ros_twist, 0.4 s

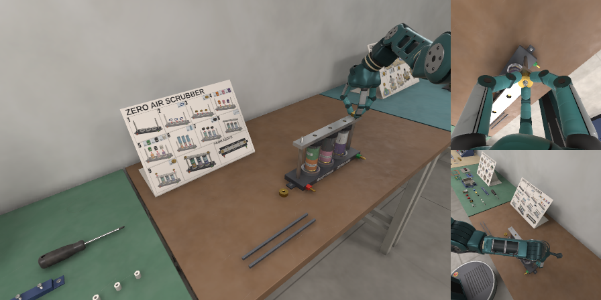R 506 -349 971, 0 0 -100, -99 -14 0, 19, tips 0 -18 151, 14 8 151, -17 10 152. Base. Camera 109 435 1336, 72 -44 -53, -56 -82 -8

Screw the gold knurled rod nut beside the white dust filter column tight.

twist: {linear: {x: 0.001, y: 0.000, z: -0.002}, angular: {x: 0.00, y: -0.01, z: -1.32}}
gripper: {position: 0.005}
thumb: {thumb_x: 0.000, thumb_y: 0.000, thumb_z: 0.000}
index: {index_x: 0.003, index_y: 0.003, index_z: 0.001}
middle: {middle_x: 0.003, middle_y: 0.000, middle_z: -0.002}
cmd_vel: {linear: {x: 0.000, y: 0.000}, angular: {z: 0.000}}
